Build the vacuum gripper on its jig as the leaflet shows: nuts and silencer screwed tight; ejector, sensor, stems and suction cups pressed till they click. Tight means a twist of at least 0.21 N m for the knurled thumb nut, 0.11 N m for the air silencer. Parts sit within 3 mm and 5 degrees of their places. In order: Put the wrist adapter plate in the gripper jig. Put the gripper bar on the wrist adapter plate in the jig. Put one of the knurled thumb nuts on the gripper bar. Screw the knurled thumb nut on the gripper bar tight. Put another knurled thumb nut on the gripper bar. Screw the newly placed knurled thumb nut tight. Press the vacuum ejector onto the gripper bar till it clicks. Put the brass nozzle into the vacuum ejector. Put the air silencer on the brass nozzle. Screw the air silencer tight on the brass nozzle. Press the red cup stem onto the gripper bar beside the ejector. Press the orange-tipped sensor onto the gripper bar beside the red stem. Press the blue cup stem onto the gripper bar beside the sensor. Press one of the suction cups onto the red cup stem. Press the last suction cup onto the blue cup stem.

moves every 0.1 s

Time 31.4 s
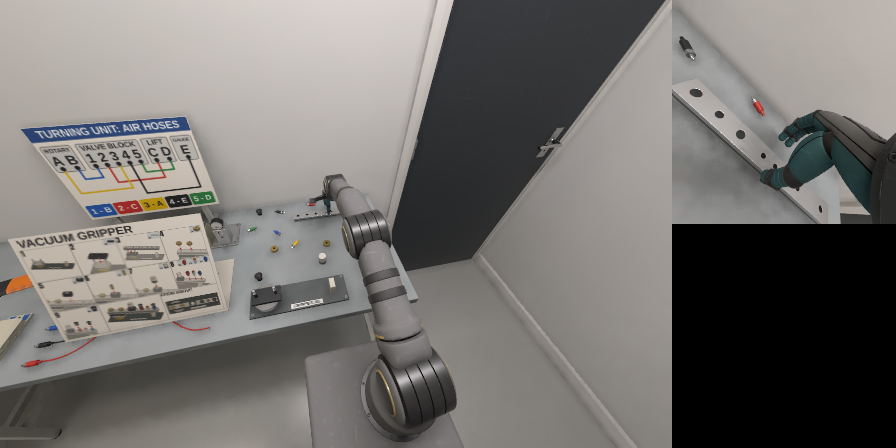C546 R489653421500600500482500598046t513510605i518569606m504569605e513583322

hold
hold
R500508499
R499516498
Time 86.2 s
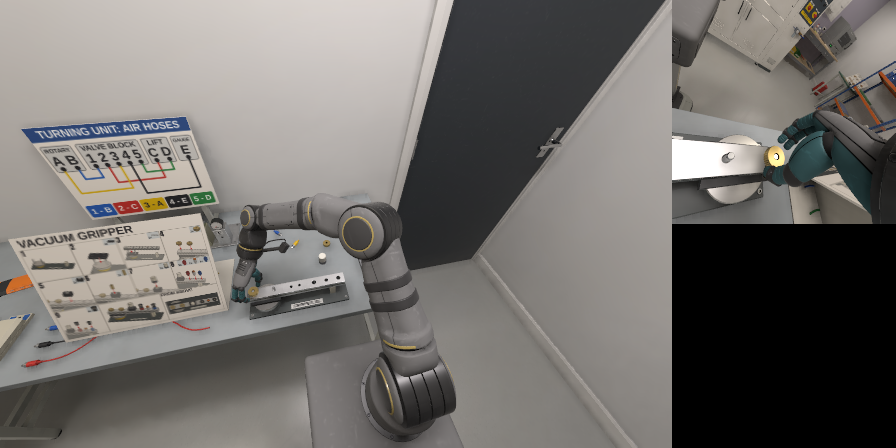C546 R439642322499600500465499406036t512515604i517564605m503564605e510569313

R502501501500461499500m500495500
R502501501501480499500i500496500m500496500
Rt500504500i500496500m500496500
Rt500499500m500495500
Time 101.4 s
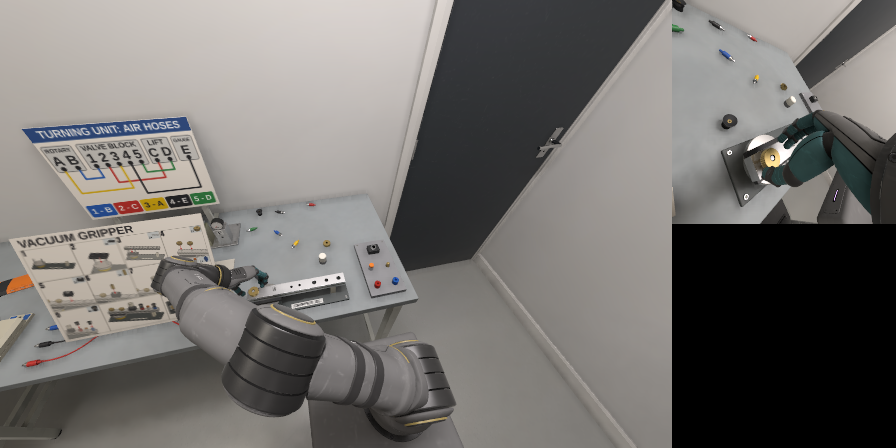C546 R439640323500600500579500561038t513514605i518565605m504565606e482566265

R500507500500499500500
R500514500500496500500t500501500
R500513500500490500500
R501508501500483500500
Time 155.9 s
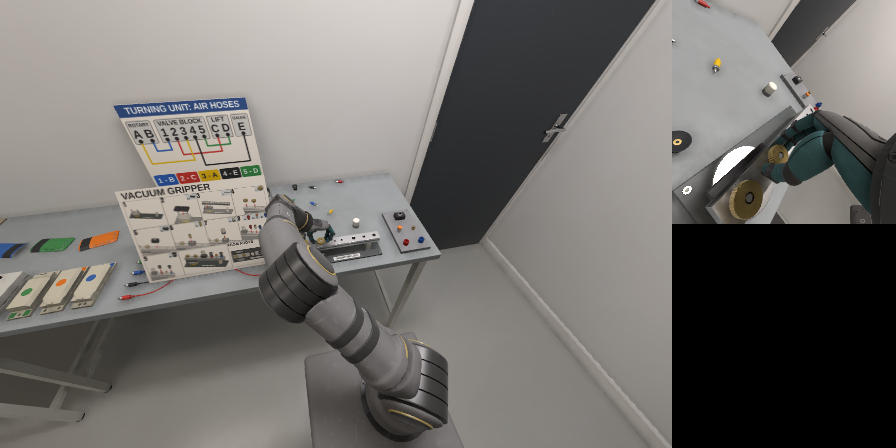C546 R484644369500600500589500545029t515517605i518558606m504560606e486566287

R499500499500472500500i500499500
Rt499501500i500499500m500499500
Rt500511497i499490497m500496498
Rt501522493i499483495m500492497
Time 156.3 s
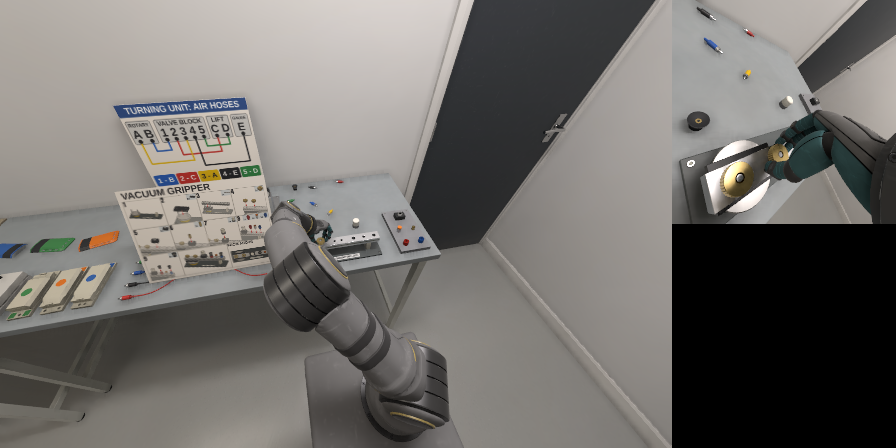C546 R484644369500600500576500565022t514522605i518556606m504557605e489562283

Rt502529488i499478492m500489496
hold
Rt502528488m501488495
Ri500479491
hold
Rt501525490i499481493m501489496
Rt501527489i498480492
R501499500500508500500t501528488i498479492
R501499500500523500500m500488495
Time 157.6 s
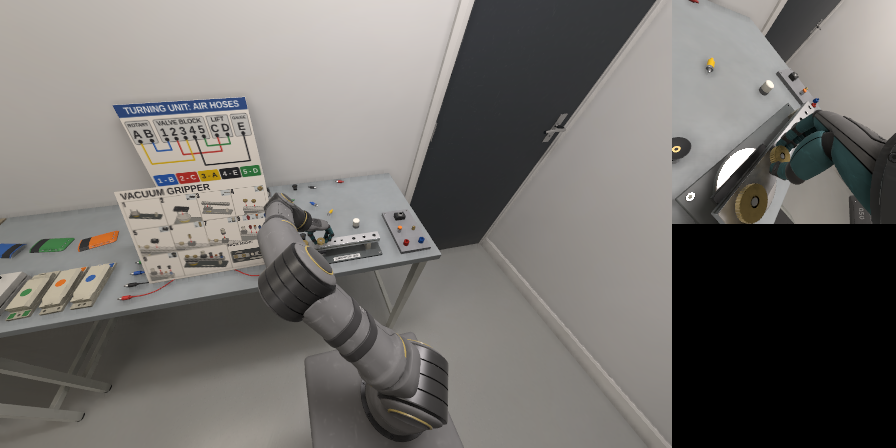C546 R484644369500600501597500525020t507523604i515554605m503557605e484571289

R502500495499544500500t510529488
R501500494499529500500
R501499494t514529488i501481492
R500499494
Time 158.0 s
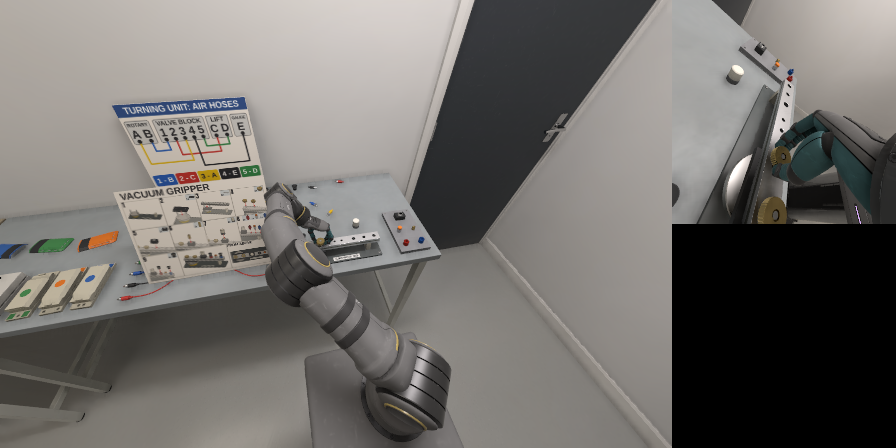C546 R484644369500600501599500488019t504523603i517552605m503557605e483578297

Rt516530488i499483493
hold
R500499496499500500500t516529488
R500499496499495500500
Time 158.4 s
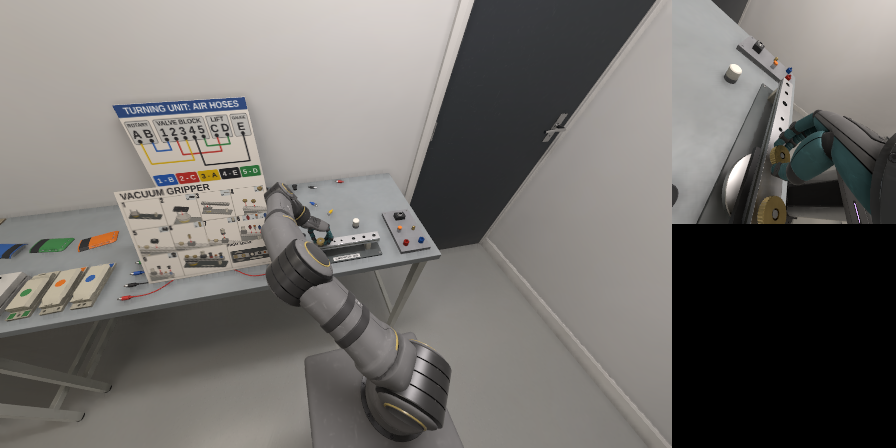C546 R484644369500600500599500487019t506523603i518553605m503557605e483578297

R500499495499489500500t518530487
R500499496499484500500
R500499496499483500500
R500500496499487500500t516530487i499481492
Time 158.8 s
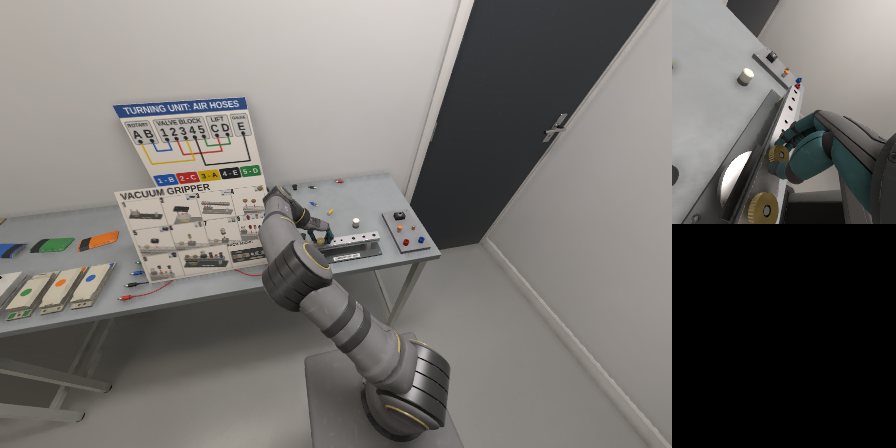C546 R484644369500600500600500505019t510523604i518554605m503556605e483575294

hold
hold
R501499499i495479491
hold
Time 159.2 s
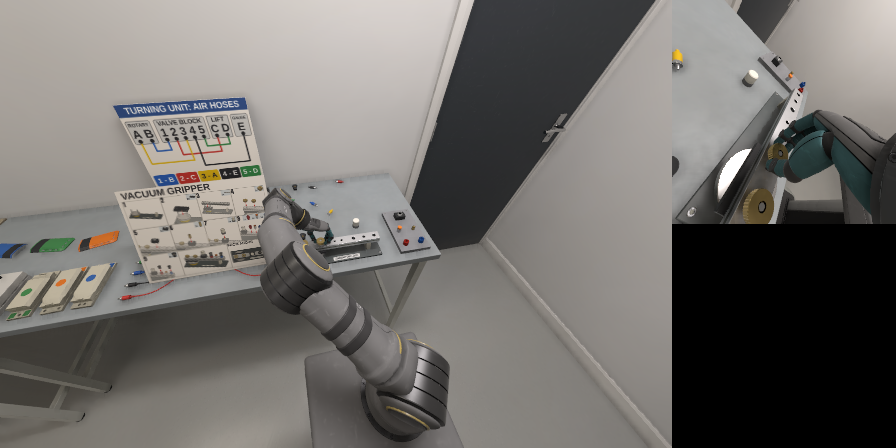C546 R484644369500600500600500509017t519525604i517554605m503555605e483574293

hold
Rt496508497i502490496m501495498
Rt490478509i505505502m500504502
R495499495t492475510i504507502m500506502
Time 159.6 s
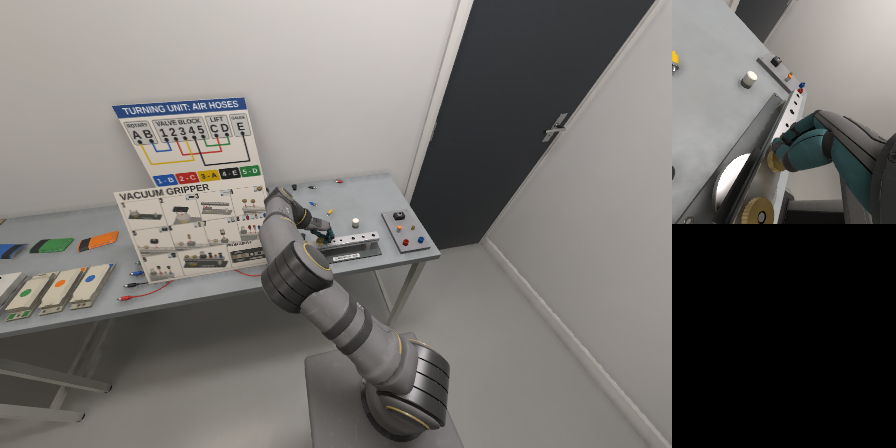C546 R485644369501600500600499508000t525546596i518552605m503554605e483574293

Rt492475509i502507501m500505501
Rt492475508i501505500m500504500
Rt492474508i500504500m500504500
Rt487465507i500507500m500507500
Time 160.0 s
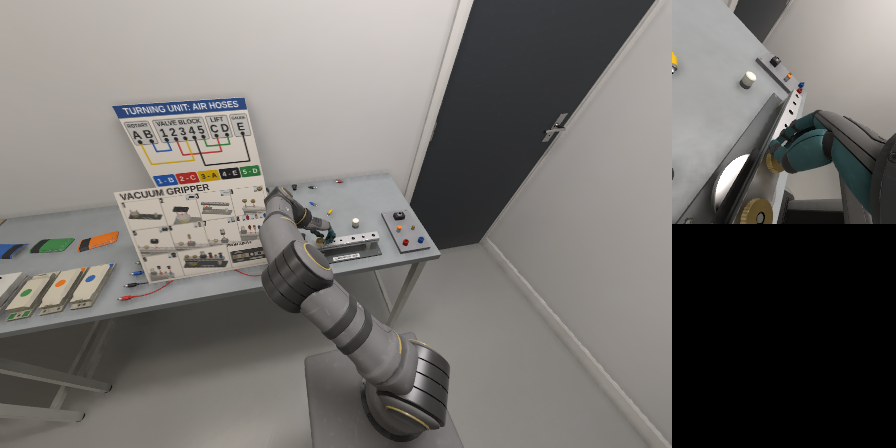C546 R485643369501600500600499508005t526541597i519558605m503559605e482574293

Rt484460507i499506500m500505500
Rt482457505
Rt480456503
Rt484477498i499500500
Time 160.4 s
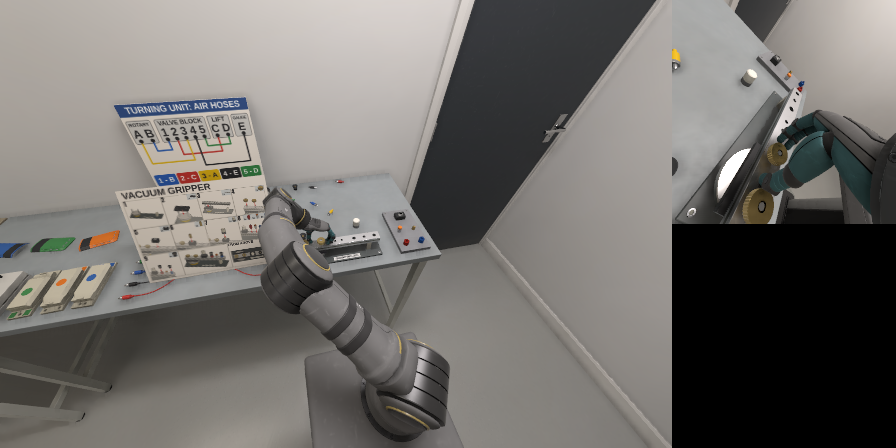C546 R485644369501600500600499508046t512505604i518564605m503563605e483574293

Rt496500500
Rt497504500
Rt498507500
Rt498506500
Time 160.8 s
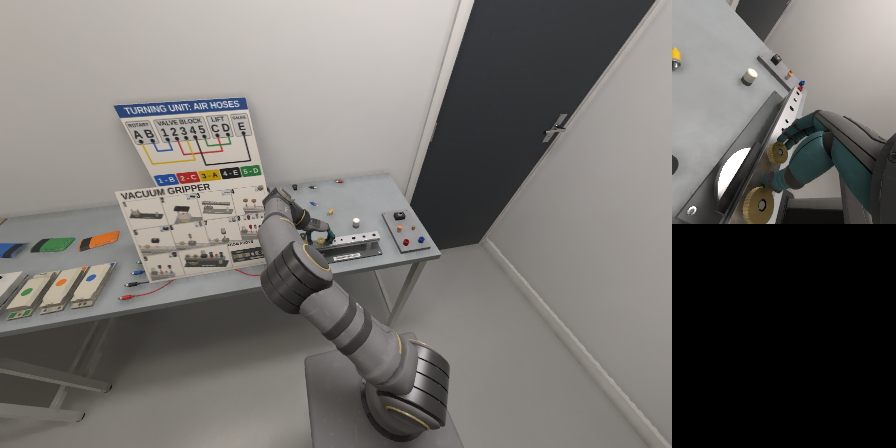C546 R484644369500600499600500508041t510510604i518563605m503563605e483574293

Rt501505500
Rt503504500
Rt503503500
hold
hold
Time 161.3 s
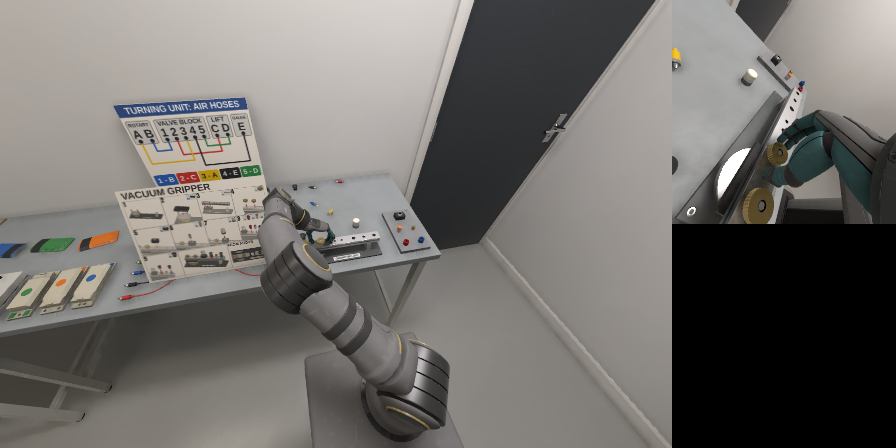C546 R484644369500600499600500508036t512515604i518563605m503563605e483574293

hold
hold
R502500501
hold
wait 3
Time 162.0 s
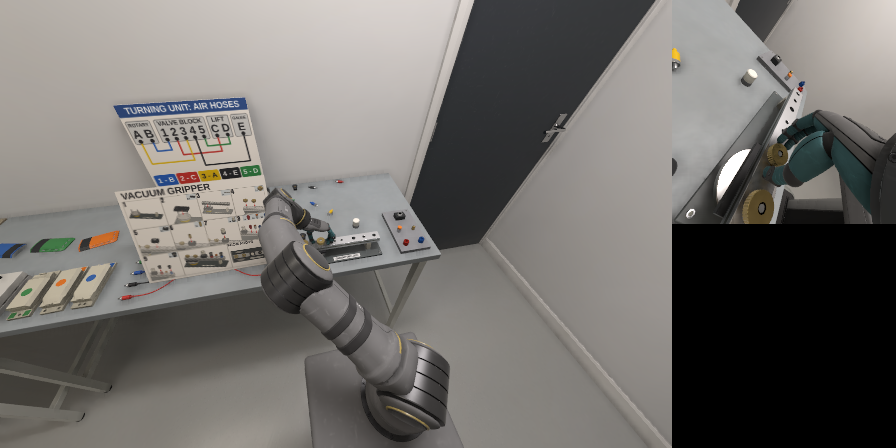C546 R485644369500600499600500508036t512515604i518563605m503563605e483574293

R501486500
R503473501500499500500t500498500i500502500m500502500
R511464506501494501500
R521465512500487501500i500502500
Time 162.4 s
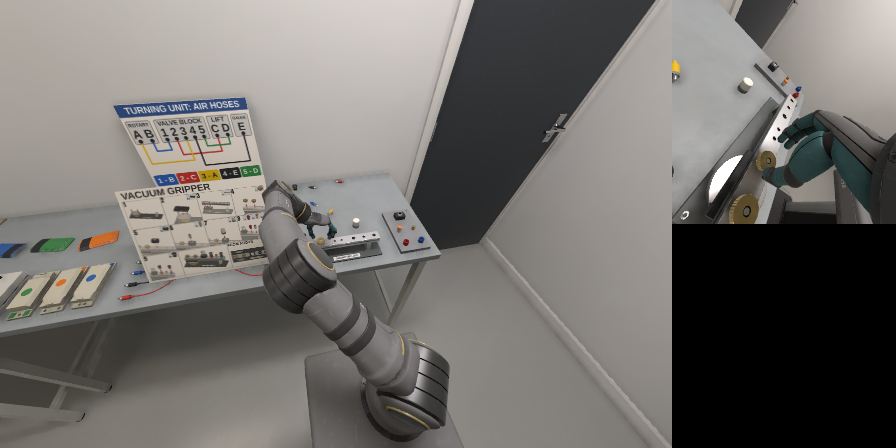C546 R486636370500600500599500512039t512513604i518565605m503565605e485571292

R531475517500481500500
R537486520500478500500
R540495522500476500500
R541498523500475500500
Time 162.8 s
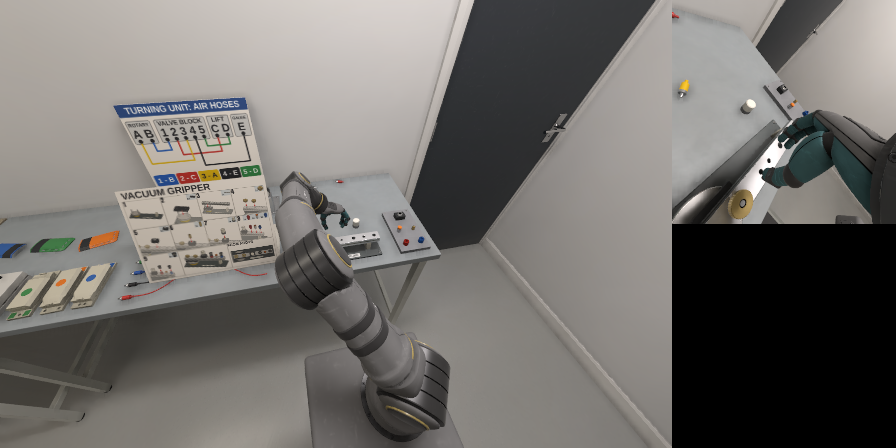C546 R497631376500600500594500535040t512513604i518565605m503565605e490564291

R542499523500475500500
R542499523500475500500
R542500522501475500500
R542500522501475500500
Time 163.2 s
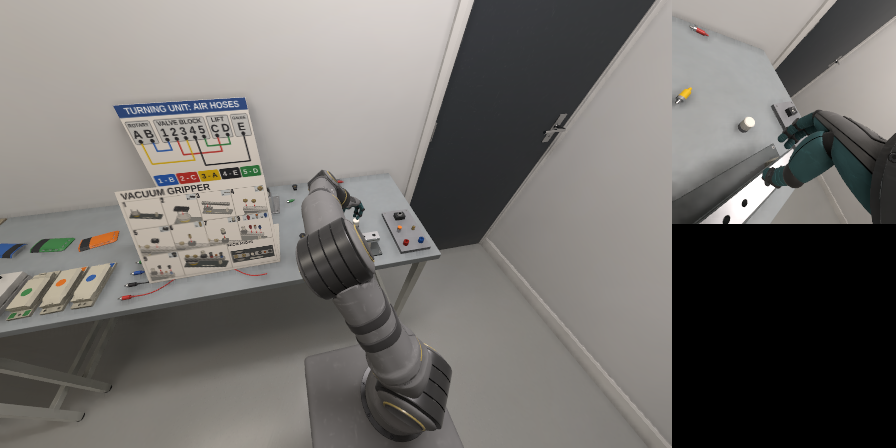C546 R511631383500600499580500560040t512513604i518565605m503565605e498559292

R542500522501475500500
R542499523500475500500
R542499523500475500500
R542499523500475500500
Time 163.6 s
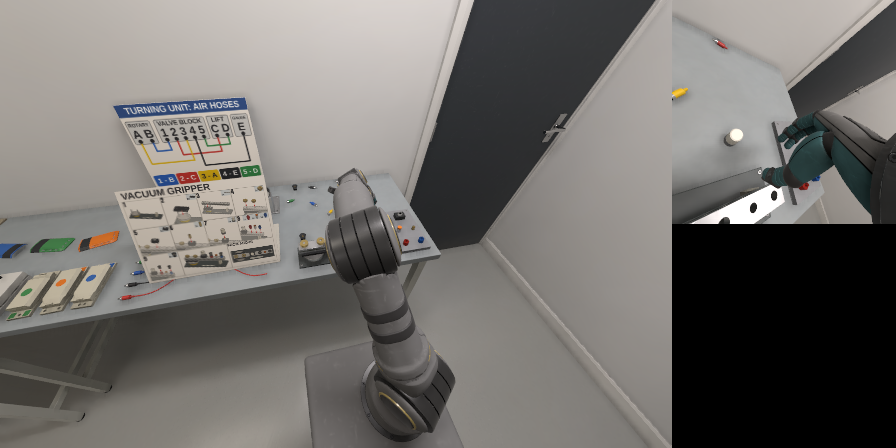C546 R524631391500600499560501580040t512513604i518565605m503565605e507556295

R542500523500475500500
R542500523501474500500
R542500523501474501500
R542499523501475501500
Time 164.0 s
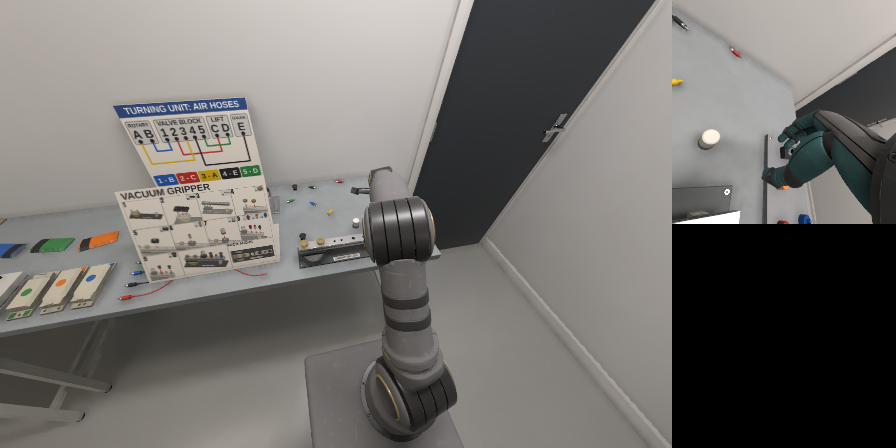C546 R537632398500600499535501594040t512513604i518565605m503565605e519555300

R542498523500475501500
R542499523500475500500
R542499523500474500500
R542501523501475501500
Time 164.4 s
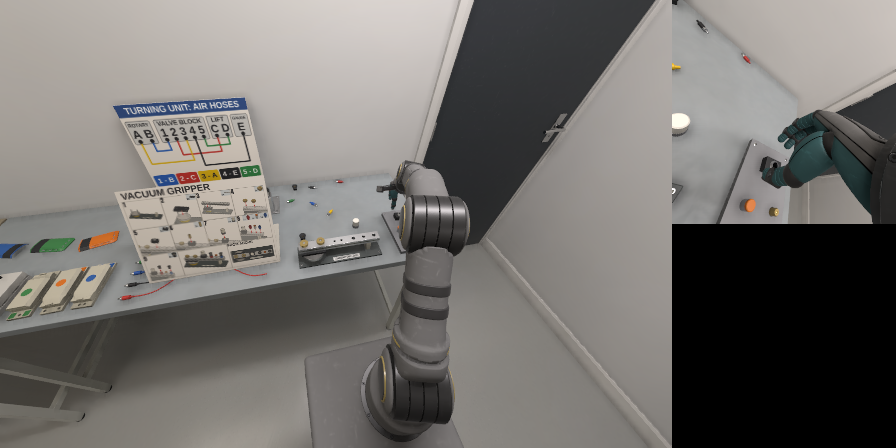C546 R551631405501600499507501600040t512513604i518565605m503565605e534559306

R540508521501475501500
R537518519501477501500
R527530514501483501500
R516538508
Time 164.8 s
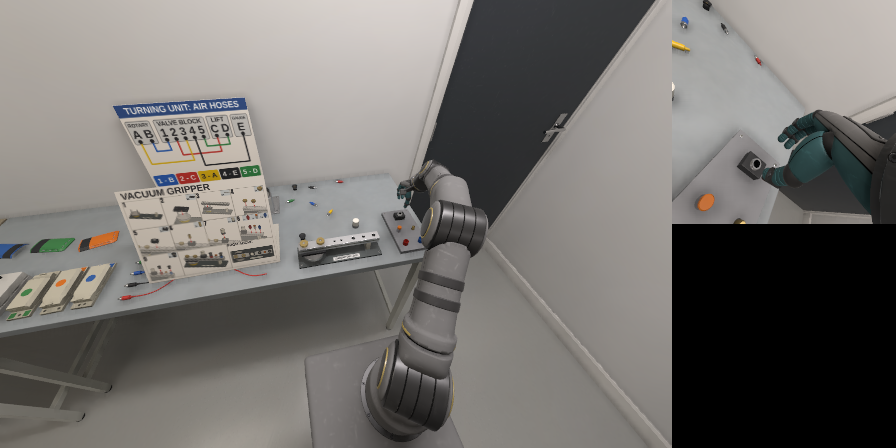C546 R561637411500600499484501599040t512513604i518565605m503565605e547568313

R506538503
R501533501
R500521500
hold
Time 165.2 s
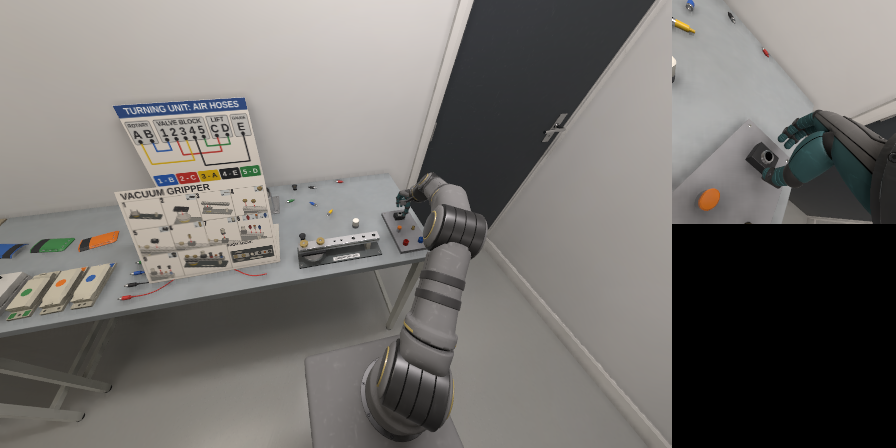C546 R562647412500600500482500598040t512513604i518565605m503565605e551574315

R500503500
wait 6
R499500500
R499500500500499500500
hold
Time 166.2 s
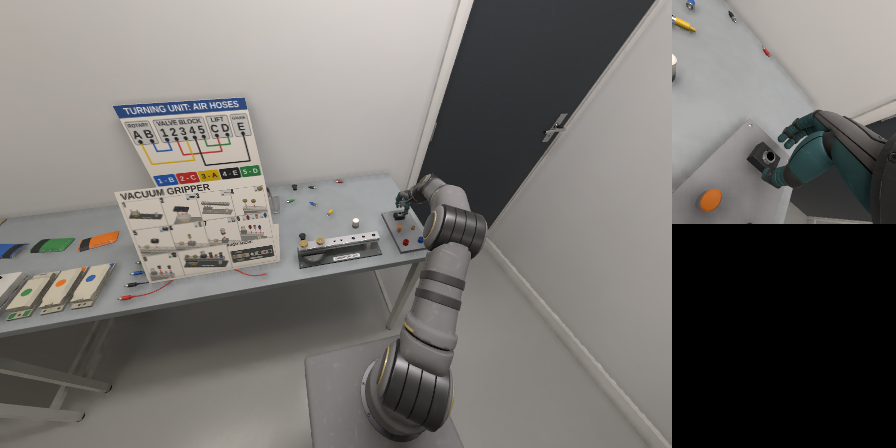C546 R562648412500600500482500598040t512513604i518565605m503565605e551574316

hold
hold
R499508502
R498515504
R498521504500499500500
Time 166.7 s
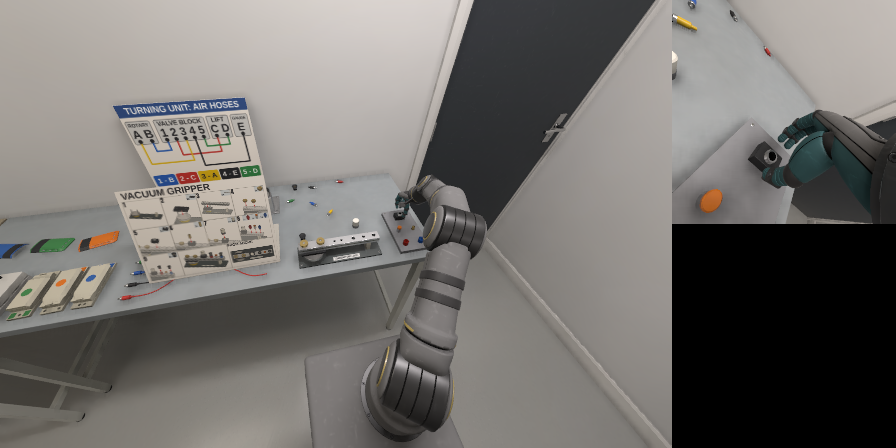C546 R562650412500600500481500598040t512513604i518565605m503565605e551575316

R498520502t501503500i500497500m500497500
R499515500t501505500i500495500m500495500
R500509500t500505500i500495500m500495500
Rt500505500i500495500m500495500
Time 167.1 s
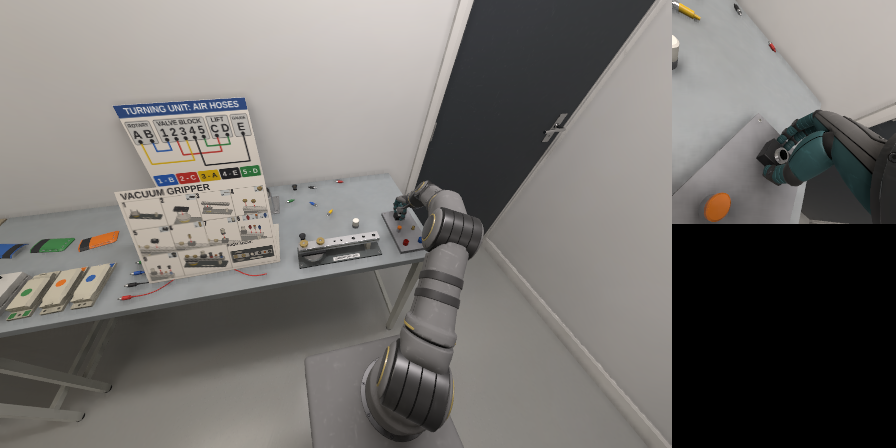C546 R562655413500600500480500598032t513517604i518561605m503561605e552578318

Rt500504500i500495500m500495500
Rt500504500i500495500m500495500
Rt500499500i500495500m500495500
Rt500504499i500498499m500499499
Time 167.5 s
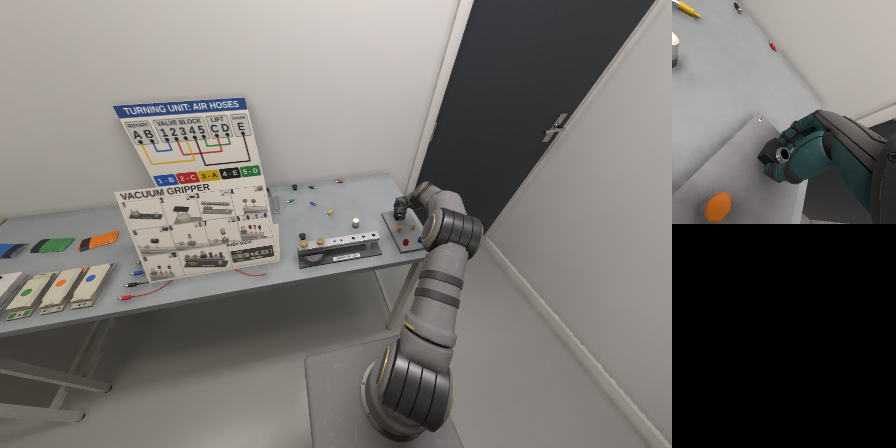C546 R562656413500600500480500598025t513518605i518557606m503556606e552578318

Rt501512497i500494498m500498498
Rt502520495i500491497m500496498
Rt502519495i499489497m500494498
Rt501519495i499488497m501493498
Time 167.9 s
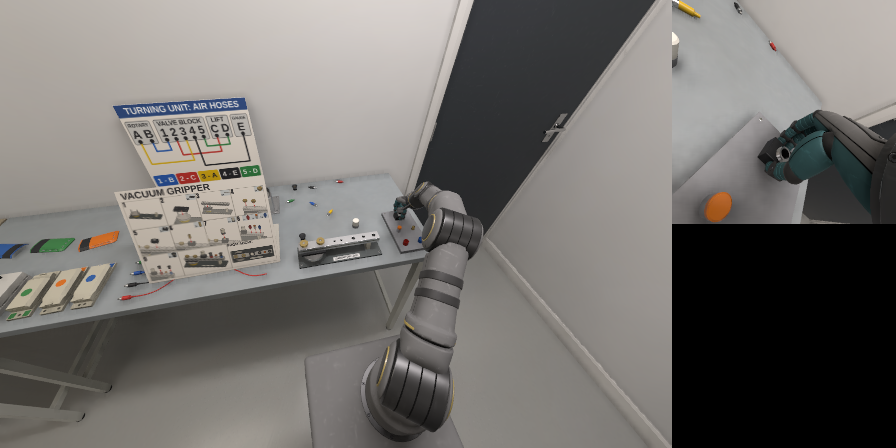C546 R562656413500600500480500598023t513521604i518556605m503557605e552578318

Rt501518495
R500493500
R500482500i500488496
R500467500
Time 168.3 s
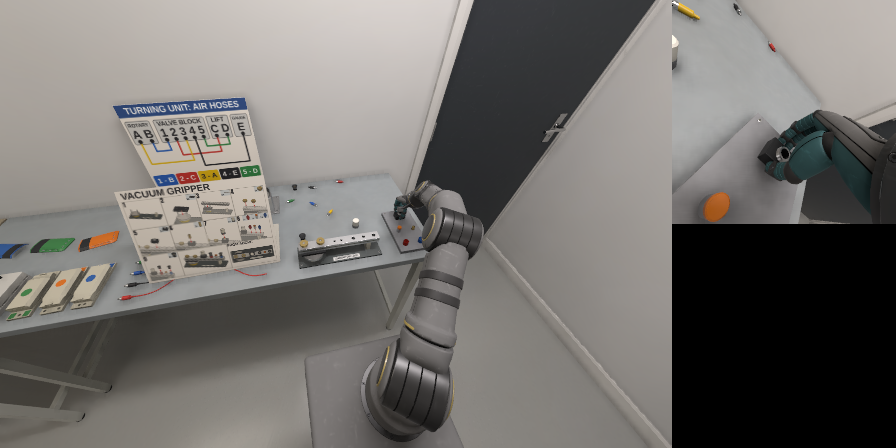C546 R562654413500600500480500598023t513521604i518556605m504557605e552577317

R500455500
R495448497
R486447491
R473456483
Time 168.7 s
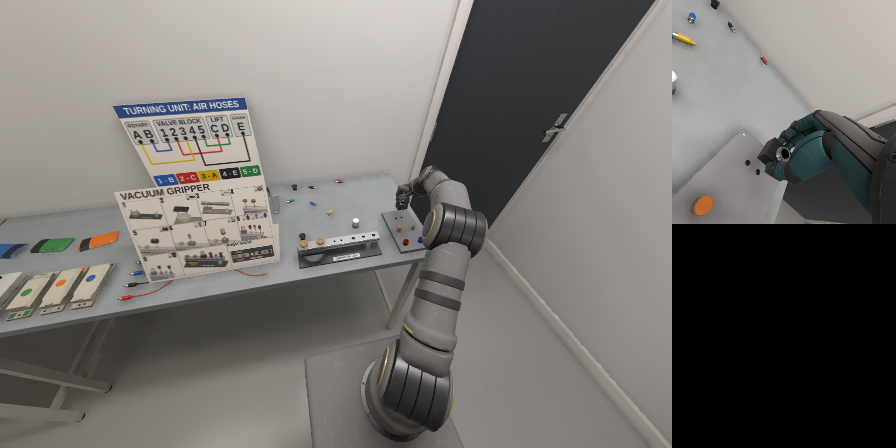C546 R560639412500600500480500598023t513521604i518556605m504557605e549571314

R460472474
R451487468
R446496464
R444499463
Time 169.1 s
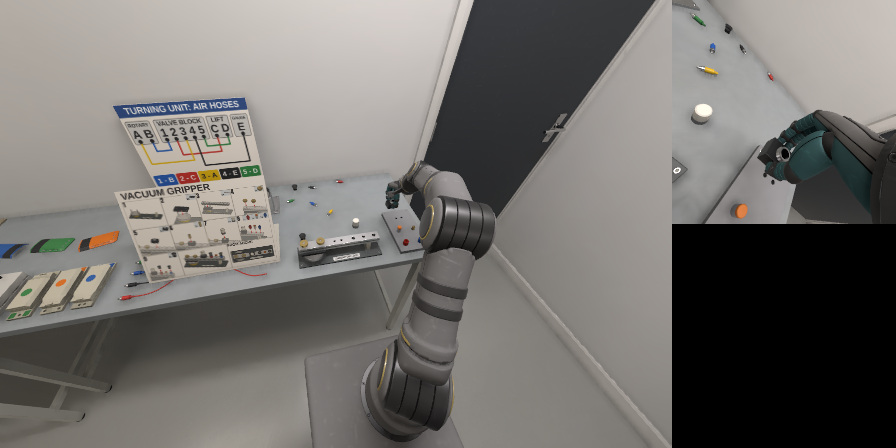C546 R546632403500600501481500598023t513521604i518556605m504557605e542559305

R444499463
R444500463
R444500463
R444500464t503519495
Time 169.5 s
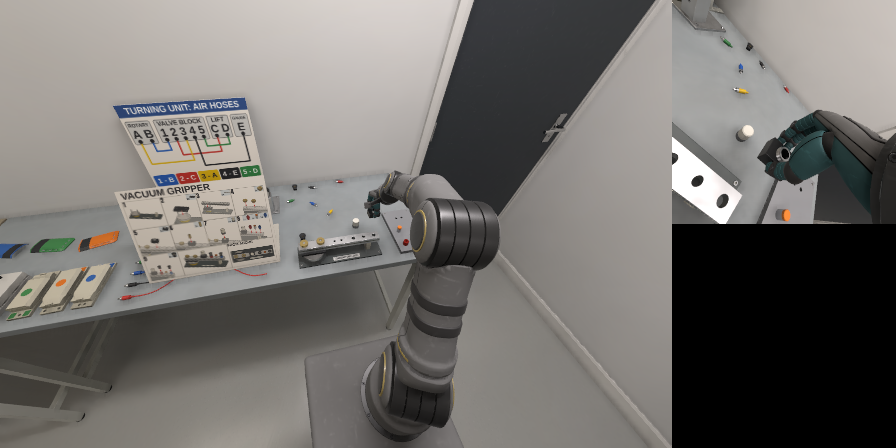C546 R528632391500600501481499598023t513521604i518556605m504557605e534552295

R443499464
R445499465
R448499466
R454502470
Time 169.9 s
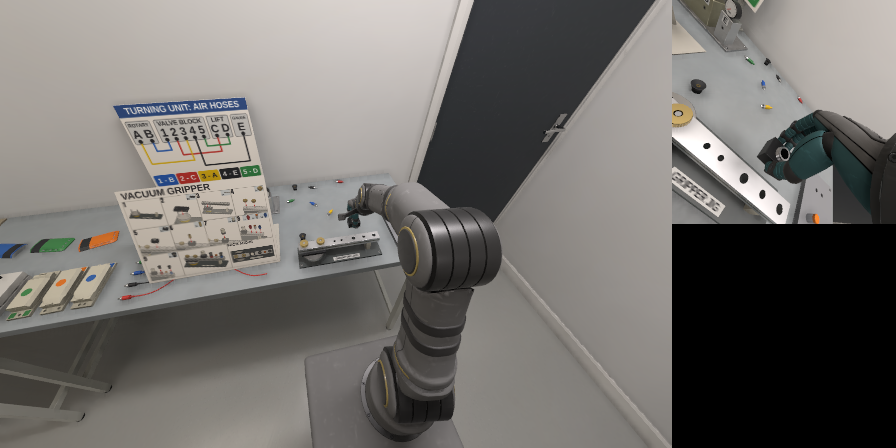C546 R510632379500600500481500598023t514521605i518556605m504556605e528548286

R461507474
R471513481
R483518489
R492518495
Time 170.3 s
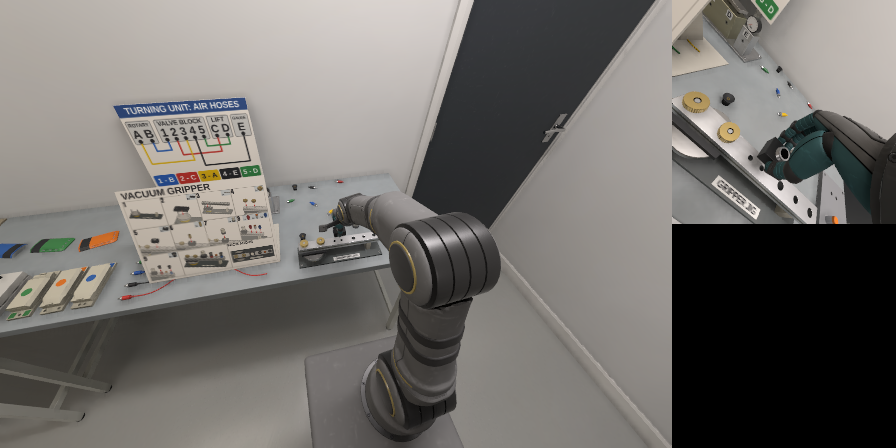C546 R499635372500600500481500598023t514521605i518556605m504556605e525547283

R498513499
hold
hold
hold
